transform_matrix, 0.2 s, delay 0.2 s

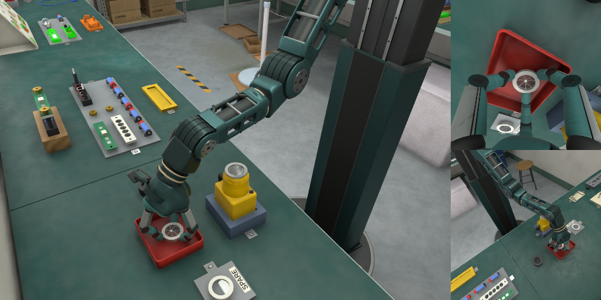R 602 122 19, 0 0 -100, -100 0 0, 43, tips 0 -30 152, 26 15 152, -26 15 152. Base. Camera 745 609 636, -39 -68 -62, -87 49 1
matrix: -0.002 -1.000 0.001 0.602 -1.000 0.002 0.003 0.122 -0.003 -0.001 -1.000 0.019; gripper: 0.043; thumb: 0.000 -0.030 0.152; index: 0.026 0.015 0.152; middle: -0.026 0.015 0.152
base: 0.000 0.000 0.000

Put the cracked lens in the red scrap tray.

matrix: -0.014 -1.000 0.001 0.602 -1.000 0.014 0.003 0.122 -0.003 -0.001 -1.000 0.029; gripper: 0.047; thumb: 0.000 -0.033 0.152; index: 0.027 0.016 0.152; middle: -0.028 0.016 0.152
